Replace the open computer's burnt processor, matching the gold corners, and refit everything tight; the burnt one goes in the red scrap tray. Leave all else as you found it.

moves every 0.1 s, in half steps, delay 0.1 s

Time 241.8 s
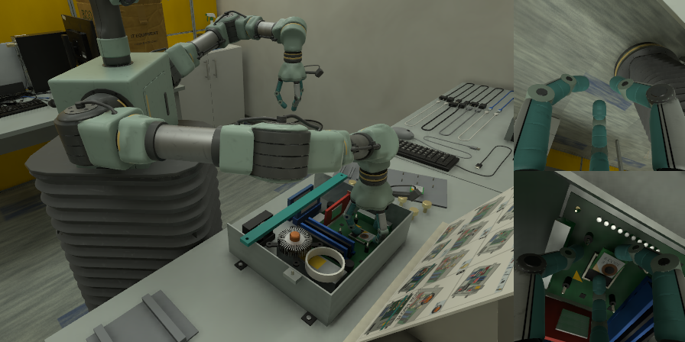C531 R571637410511599498426507433042t500471647i525515646m475515647e511560369 L531600534500600499531500405029t500523647i520489647m481489646e476541578

Rt500506500i496498500m504498500
Rt500501500i498499500m501499500
Rt500503498i496498498m504498498
Rt500505498i494496497m507496497
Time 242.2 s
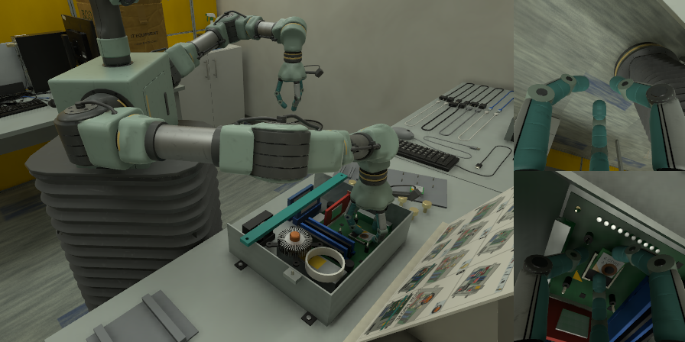C531 R571637410511599498426507433034t500477647i522513647m477513647e511560369 L531600534500600499531500405029t500523647i520489647m481489646e476541578

R495498496
Ri493497497m507496497
Rt500503499i492497497m508496497
R495496497t500503499i491497497m509496497
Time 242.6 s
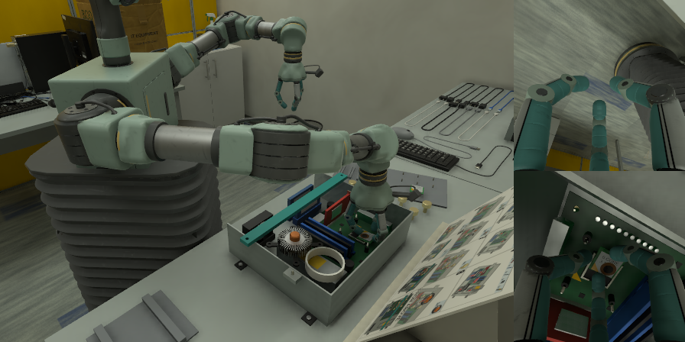C531 R571637409511599498426507433028t500482645i522510645m478511646e510560368 L531600534500600499531500405029t500523647i520489647m481489646e476541578

R495496497t500503498i490497496m510496496
Ri490498497
hold
R497498496
